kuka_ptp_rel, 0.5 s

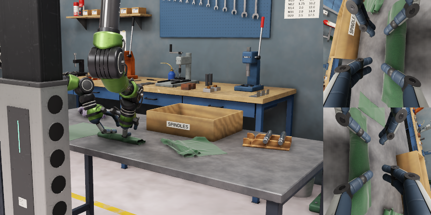R joints -26 -25 98 17 -62 2, 353 -42 50, 66 42 -62, 68 0 73, 20, tips 0 -18 145, 12 19 146, -12 19 147. L joints -24 -25 98 18 -62 -1, 354 49 49, 66 -43 -62, -68 0 -73, 19, tips 0 17 144, 12 -19 147, -12 -20 146. Torso joints 840. Base. Camera -971 -1191 458, 79 59 -17, 60 -80 0

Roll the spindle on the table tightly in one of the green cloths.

R: PTP_REL {A1 3.56, A2 4.59, A3 -3.39, A4 0.45, A5 -2.19, A6 -3.24}
R: GRIP(27.2)
R: SET_thumb({thumb_x 0.0, thumb_y -2.4, thumb_z -0.1})
L: PTP_REL {A1 3.11, A2 4.54, A3 -3.28, A4 0.33, A5 -2.13, A6 -2.73}
L: GRIP(28.4)
L: SET_thumb({thumb_x 0.0, thumb_y 2.9, thumb_z 0.7})
